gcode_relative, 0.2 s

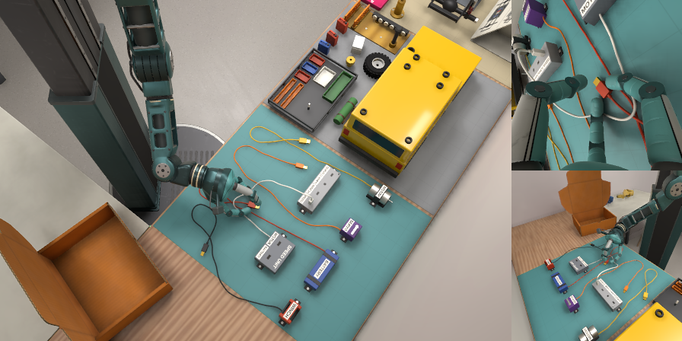R 308 -297 825, 72 -21 -67, -64 19 -75, 29, tips 0 -23 153, 19 11 152, -20 12 152. Base. Camera 318 -731 2056, 0 39 -92, 100 -1 0

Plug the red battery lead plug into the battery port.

G91 G1 X0.0 Y0.0 Z0.0 A0.0 B0.0 C0.0 S31.5
M100 (index) 1.6 1.3 -0.6
